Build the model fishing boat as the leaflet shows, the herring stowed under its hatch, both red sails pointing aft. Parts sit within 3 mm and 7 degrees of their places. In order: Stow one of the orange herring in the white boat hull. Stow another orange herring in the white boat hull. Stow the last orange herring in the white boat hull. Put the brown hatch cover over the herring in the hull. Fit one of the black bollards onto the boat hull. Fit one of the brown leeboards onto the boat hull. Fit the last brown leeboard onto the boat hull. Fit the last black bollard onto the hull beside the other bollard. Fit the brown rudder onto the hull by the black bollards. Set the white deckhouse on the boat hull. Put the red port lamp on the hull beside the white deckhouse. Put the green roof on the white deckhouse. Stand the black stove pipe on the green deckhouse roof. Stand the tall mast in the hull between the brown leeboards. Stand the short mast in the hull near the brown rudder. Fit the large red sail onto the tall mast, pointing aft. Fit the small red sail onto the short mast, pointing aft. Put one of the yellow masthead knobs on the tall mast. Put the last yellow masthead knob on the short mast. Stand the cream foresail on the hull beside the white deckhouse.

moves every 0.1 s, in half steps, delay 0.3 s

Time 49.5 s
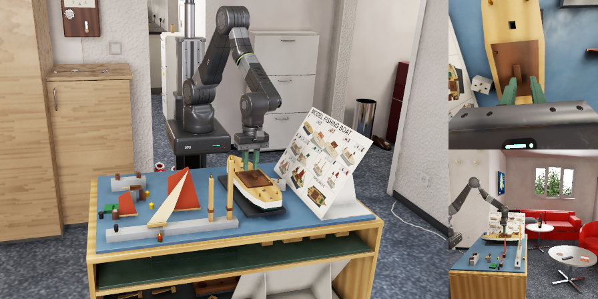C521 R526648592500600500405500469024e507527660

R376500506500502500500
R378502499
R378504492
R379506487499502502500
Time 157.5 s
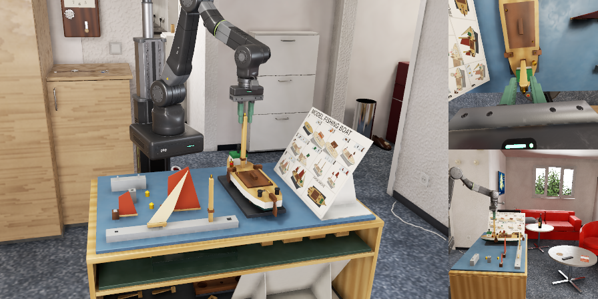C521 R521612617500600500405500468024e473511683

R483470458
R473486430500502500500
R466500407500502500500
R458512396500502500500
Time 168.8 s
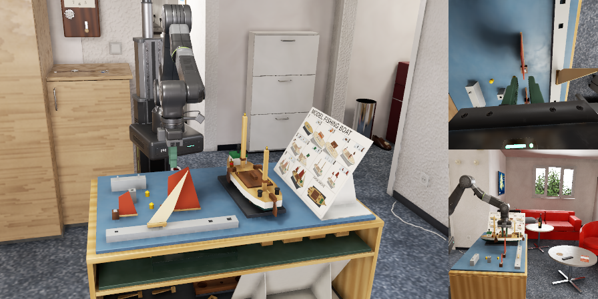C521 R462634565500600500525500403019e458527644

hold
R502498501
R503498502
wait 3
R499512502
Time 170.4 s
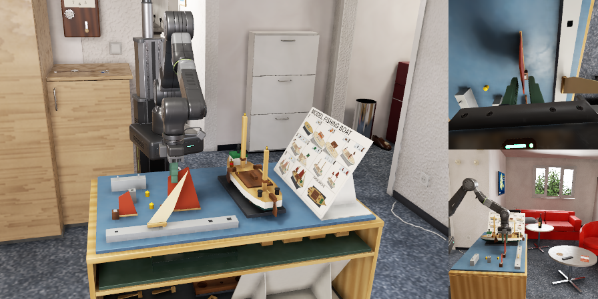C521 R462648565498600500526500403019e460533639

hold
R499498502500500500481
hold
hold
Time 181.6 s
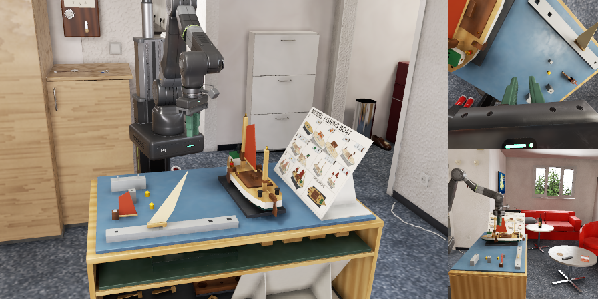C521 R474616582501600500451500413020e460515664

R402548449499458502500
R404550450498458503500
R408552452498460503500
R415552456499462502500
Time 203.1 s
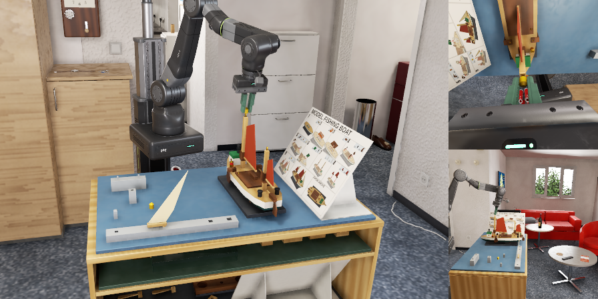C521 R521602615492597522405500469014e477515675

R496510502
R496510502
R499506502
hold
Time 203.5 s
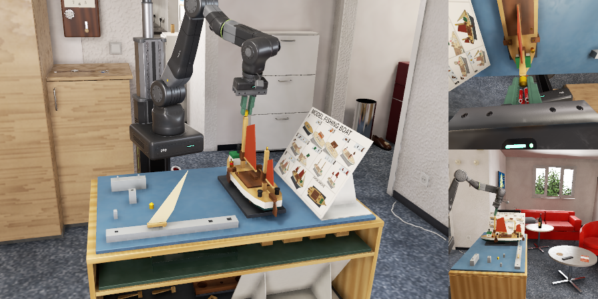C521 R521604615492597523405500469014e478515674

hold
hold
R499502502500500500511
hold
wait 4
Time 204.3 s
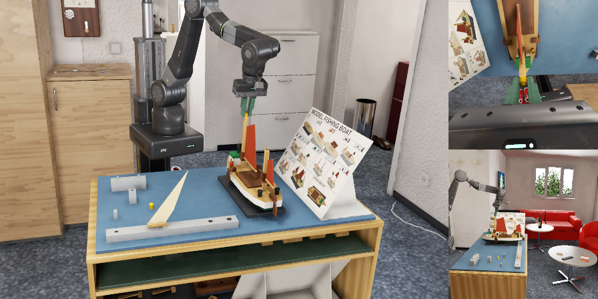C521 R521606615492597523405500469014e478516674

R496488502
R497474501
R496462500500500500508
R490458497
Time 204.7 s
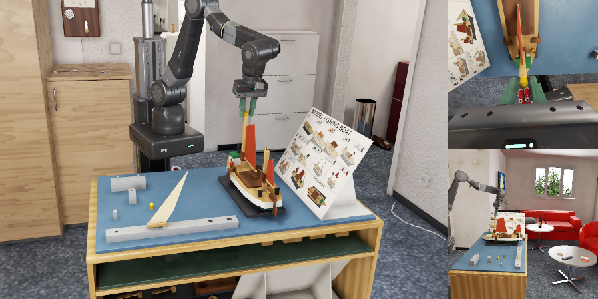C521 R521606615492597523405499469025e478516674

R475468488
R452492475498502499500
R431520463
R416542454500502500500
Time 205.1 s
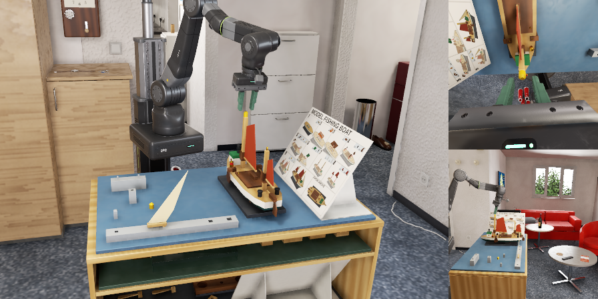C521 R520599615492597523405499469033e477514675

R409554450500502500500
R406560451498502499500
R408564452
R410568451497502501500
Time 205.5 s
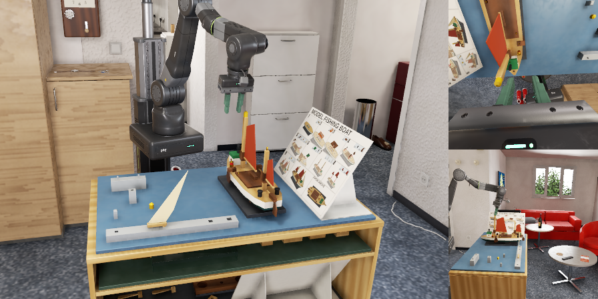C521 R509601608493597523405500470033e472514672

R412570452497502501500
R412570452497502501500
R414574453497502501500
R416576454
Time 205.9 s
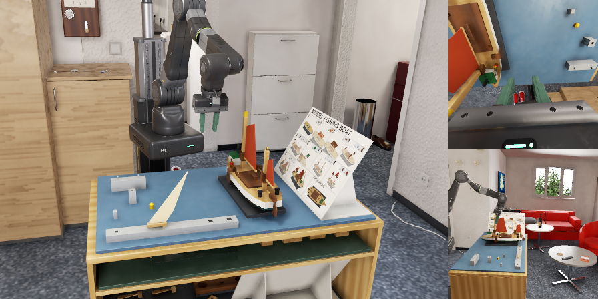C521 R486617595494597522404500472033e467518662

R417576455497502501500
R417578455
R423580458498502499500
R428580461
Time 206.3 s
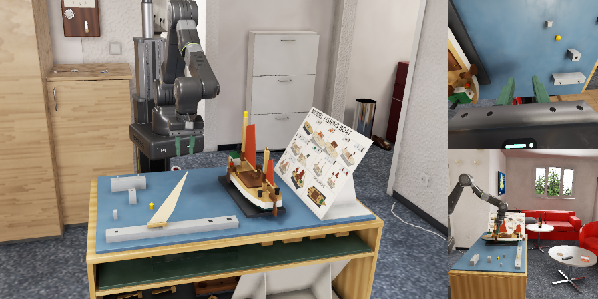C521 R469632586494597522404500473033e462525648

R440574468497502501500
R456564477
R473552487
R490538494
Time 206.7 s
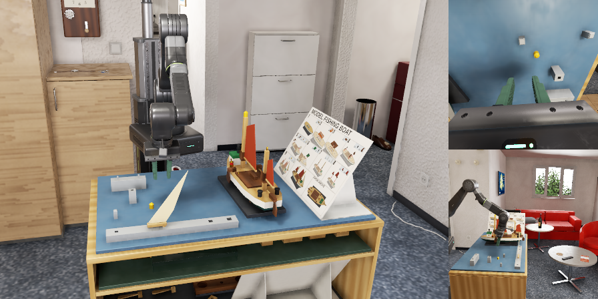C521 R449652575495598521403501474033e455537634

R498522499
R501508503
hold
hold
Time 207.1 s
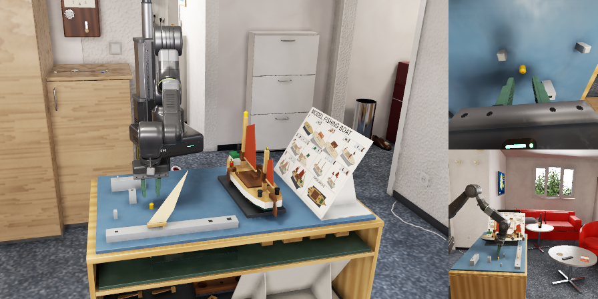C521 R442665571495598521403500475033e453545627

hold
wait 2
R503498502
hold
R502498504
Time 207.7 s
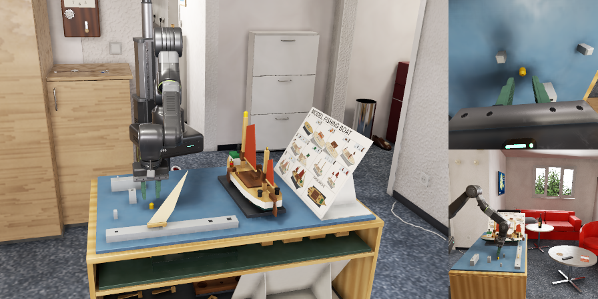C521 R442666571495598520403500475033e453545627

hold
hold
R498508503
R498520503
R500530504
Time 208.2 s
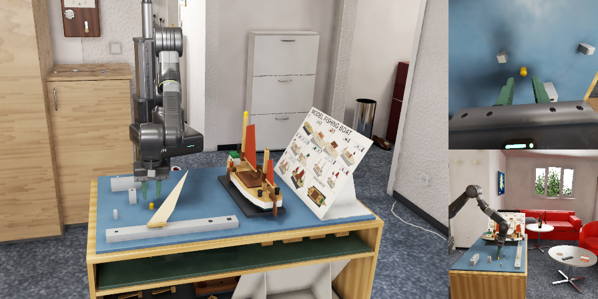C521 R443666571495598520403500475033e453545627

R500534504
R501528503
R499518502
R501506503
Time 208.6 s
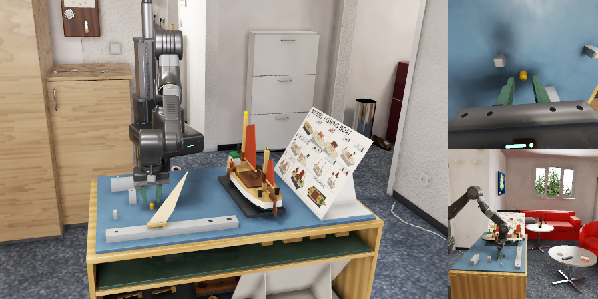C521 R443671571495598520403500475033e453548625

R501500503
hold
R501498503500500500467
hold
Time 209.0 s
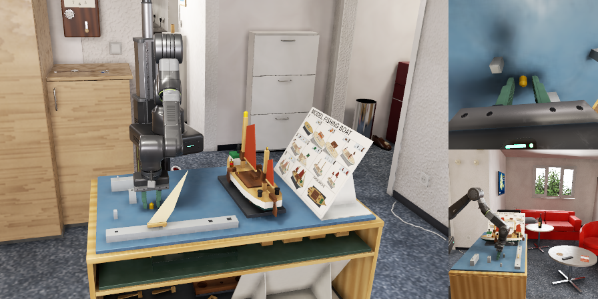C521 R443675571495598520403500475033e453550623

hold
hold
hold
hold
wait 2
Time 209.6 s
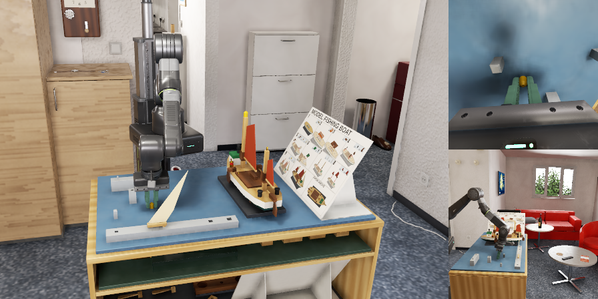C521 R443675571495598520403500475014e453550623

R502482501
R509462500
R531442499498502499500
R556430499
R579422499500504500500
R593418498502506501500
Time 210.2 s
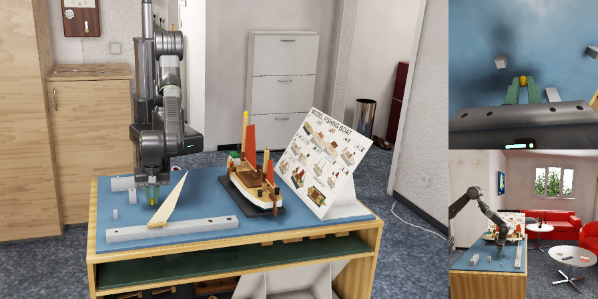C521 R444669571495598520403500475014e453548625

R600418497502506501500
R603420497500506500500
R606424496500508500500
R606426496500508500500
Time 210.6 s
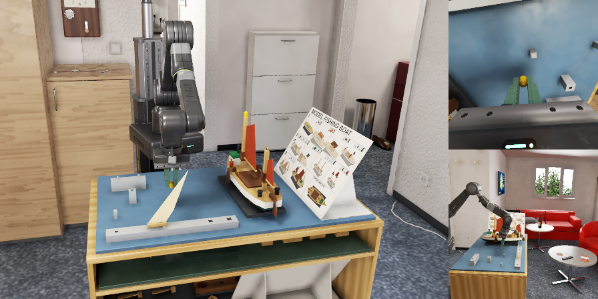C521 R462652570495598520402500479014e461540632

R606430496501506498500
R609432495499506497500
R609434495500506500500
R610434496500506500500
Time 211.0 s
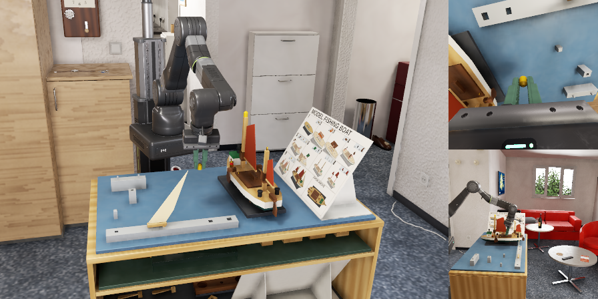C521 R486635569496598520401499484014e471537638

R613438495501508498500
R610442496501508498500
R599452496498506499500
R587464497498504499500
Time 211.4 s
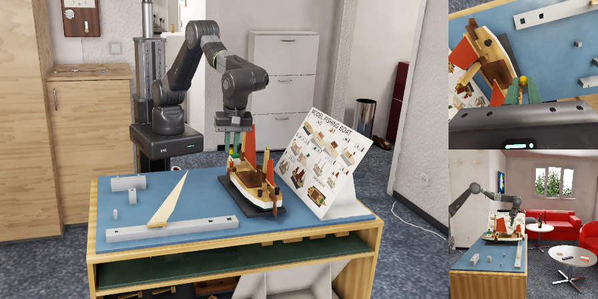C521 R511620567497598520401499489014e481540641

R568484497501504498500
R547504499501504498500
R522518498
R506524501
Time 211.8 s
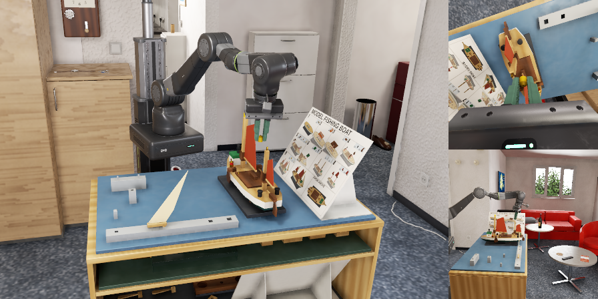C521 R533611566498598520400499493014e492550639

R499516502
hold
hold
hold
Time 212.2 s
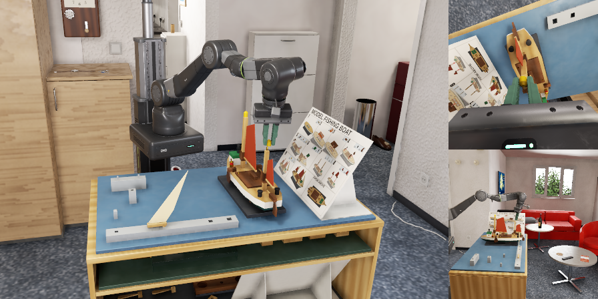C521 R537615566499598521400500494014e497556637

hold
R495500501
hold
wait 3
R498498508
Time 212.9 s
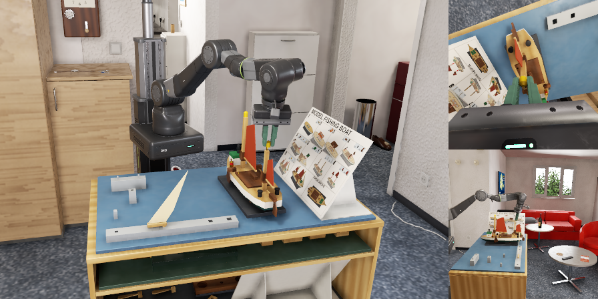C521 R537615566499598521400500494014e496556637

R498500512502500501500
R498498512503500502500
R497500510
R497500510
R498500508
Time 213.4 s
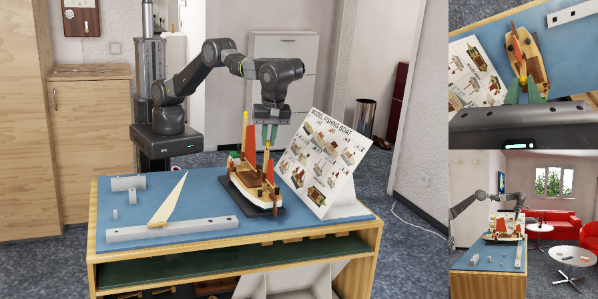C521 R537615567498598521400499494014e496555638

R497502505
R498508503502500501500
R499510502
R499510502
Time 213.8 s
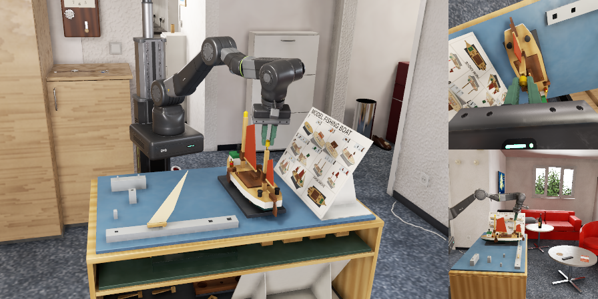C521 R537616569498597522400499494014e496553639

R497508501
R497508501
R499508502
hold
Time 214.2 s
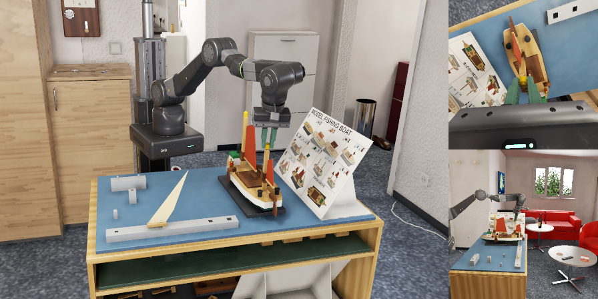C521 R537618569497597523400499494014e496554638

hold
hold
R497502501500500500511
hold
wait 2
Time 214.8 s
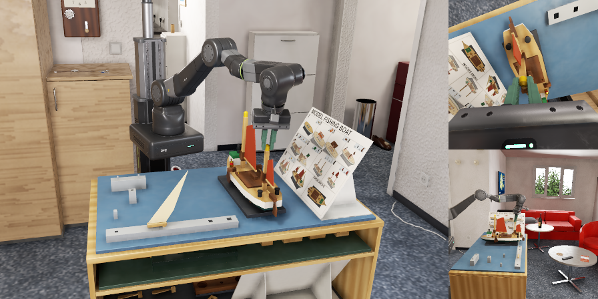C521 R537619569498597523400499494014e496554638

R498500503
hold
R499488502
R499476502
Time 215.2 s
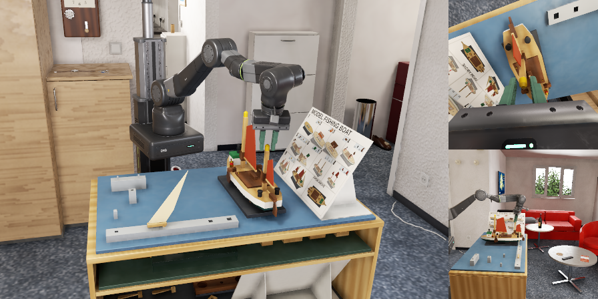C521 R537620569497597523400499494025e496555638

R496464500498498499495
R488456498498494499500
R467460488498482499500
R440472475496464500500
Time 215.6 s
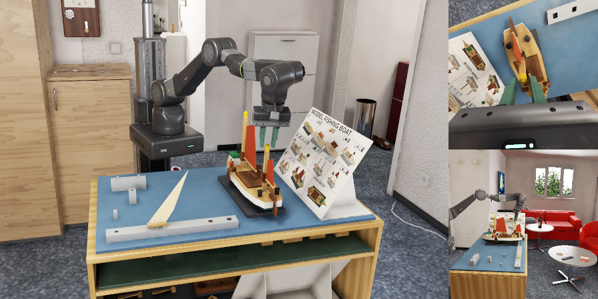C521 R537617569497597523400499494025e496554638

R414486465494448499500
R396496457493438496500
R387506452491432495500
R388514450491430495500
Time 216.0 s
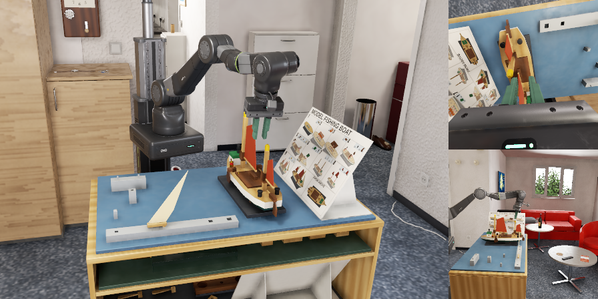C521 R527609565494598519403499474020e493552638

R390520451493430496500
R392526452494430494500
R393532453495430493500
R395536454495432493500
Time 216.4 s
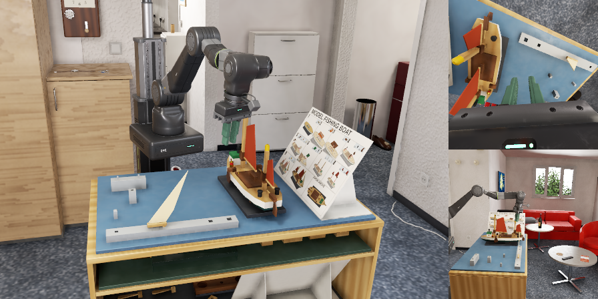C521 R503611553490599509429500429020e482545637

R399542456496434491500
R402550458498436492500
R409558462499440493500
R422568467499448493500
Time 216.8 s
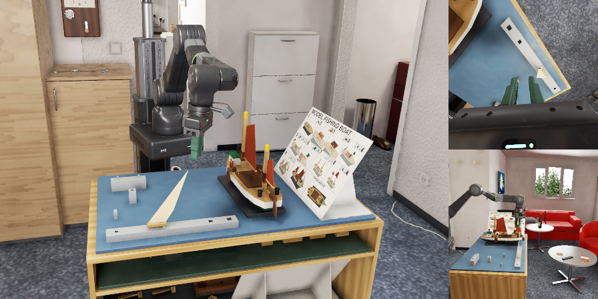C521 R482618544493600502469500405020e470543632

R442570476499460495500
R464566486499476497500
R482554495500488500500
R494538499
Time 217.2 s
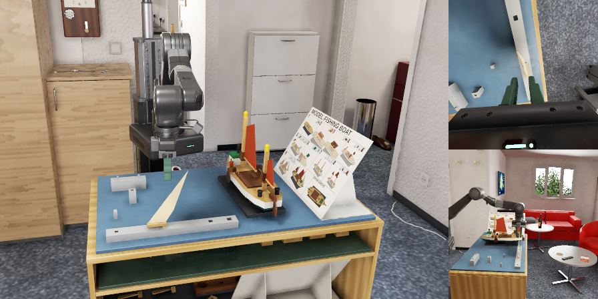C521 R460634534500600500517500402020e459550625

R501522503
hold
hold
hold
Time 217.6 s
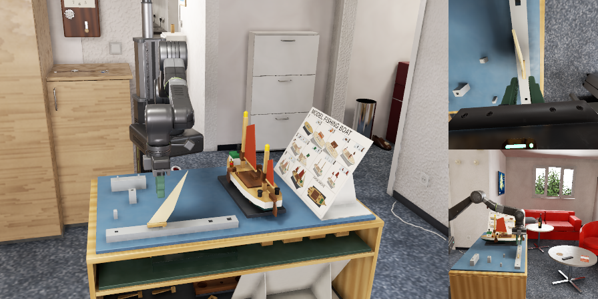C521 R456644532500600500526500403020e457556620

hold
hold
R502498504
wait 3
R501514503
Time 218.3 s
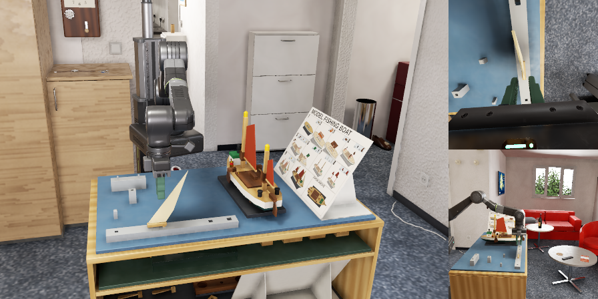C521 R456645533500600500526500403020e457556620

R501532503498500499500
R501546503
R499550502
R499542502
R501530503
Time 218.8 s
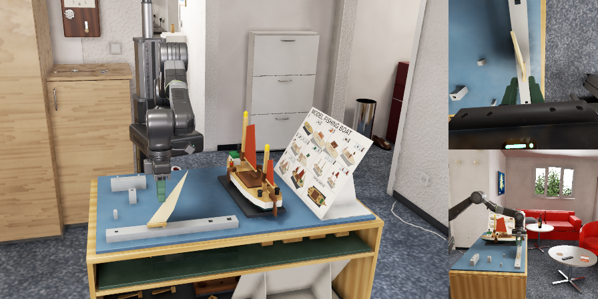C521 R457649533500600500526500403020e457557620

R501512503
R501502503
hold
R501498503500500500480
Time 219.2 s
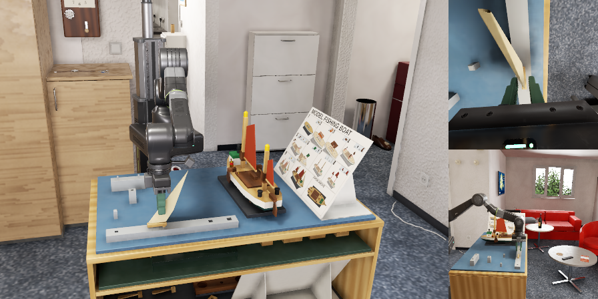C521 R456659532500600500526500403020e458561617

hold
hold
hold
hold
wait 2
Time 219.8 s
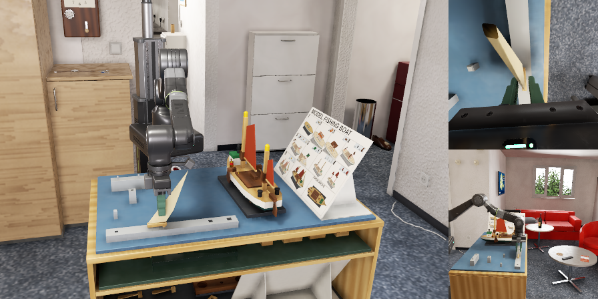C521 R457659533500600500526500403010e458562617

hold
R501480503
R502464504
R504452509499504502500
R510448519500508500500
R522446542500516500500
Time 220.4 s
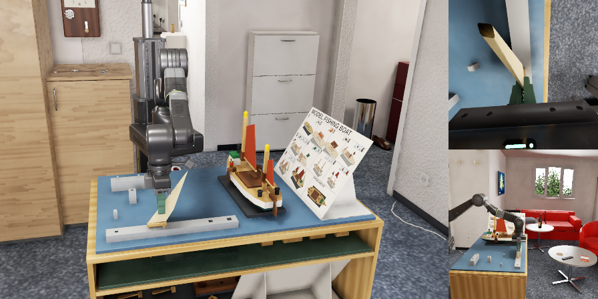C521 R457658533500600500526500403001e458561618

R534448570500526500500
R544450592500534500500
R549452604500538500500
R553456609500540500500
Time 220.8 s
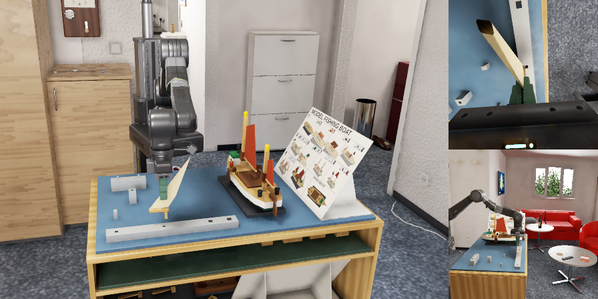C521 R458648535500600500521500402001e458552623

R555460610500542500500
R554464611502542501500
R554468611502542501500
R556472612501542498500
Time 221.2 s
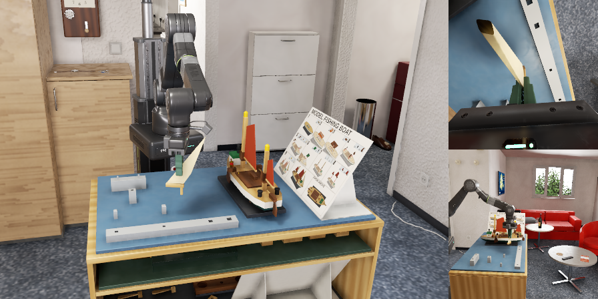C521 R468638556500600499494499400001e462532640

R556474612501542498500
R555476614503544499500
R555478614502544501500
R555482614500544500500
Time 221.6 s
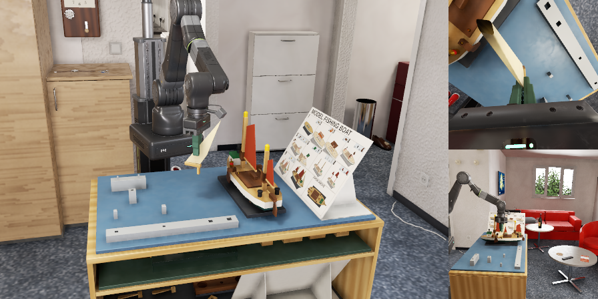C521 R482630584500600499458499409001e465519659

R556488612501544498500
R555494614503542499500
R556500612501542498500
R553514609501542498500
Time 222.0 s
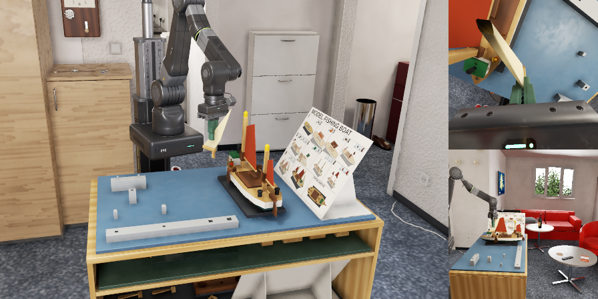C521 R494625609499600499430499428001e466510677

R549528599503538499500
R537542572501528498500
R523552545501516498500
R511546520503508499500
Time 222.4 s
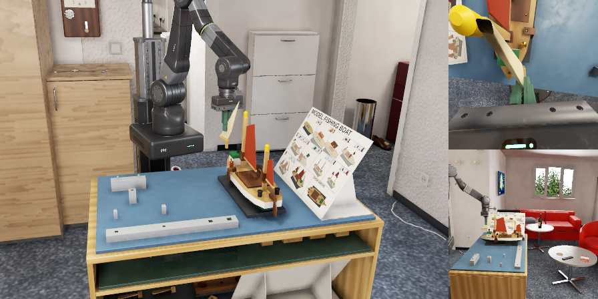C521 R506626634500600499411499455001e466506691

R504534505
R499518502500500500500
R497504501
hold
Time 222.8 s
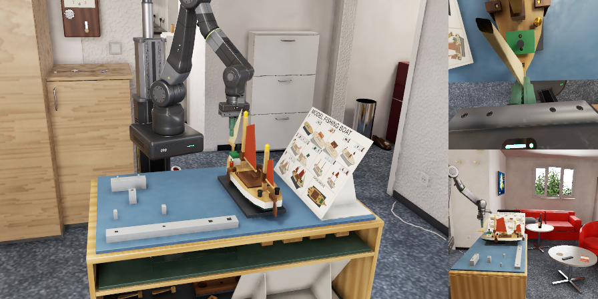C521 R512636645500600500405500469001e472508691

hold
hold
hold
R498500499
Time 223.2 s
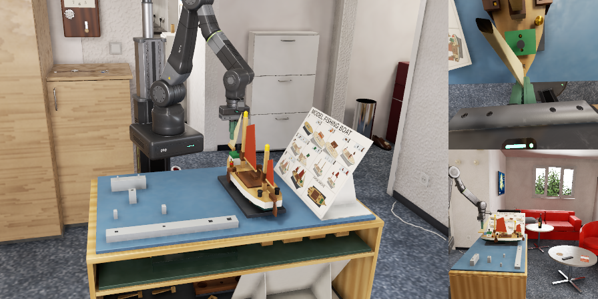C521 R512639645500600500405500469001e474509690

R497500498
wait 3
R499500502
R496502502498500499500
R496504502
R499506502
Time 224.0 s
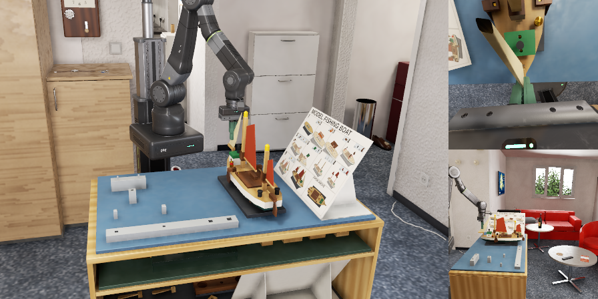C521 R512639645500600500405500469001e474509690

R500510500
R498510499
R497510501
R499510502
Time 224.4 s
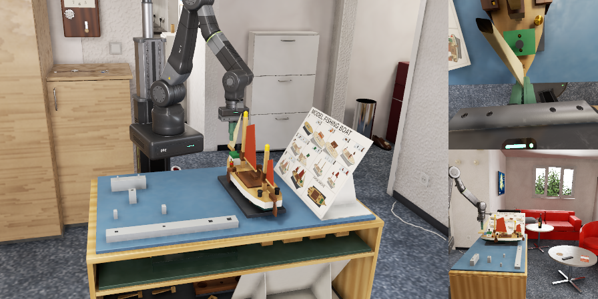C521 R512640645500600499405500469001e474509690

R499508502
R497508501
R497510501
R500510500
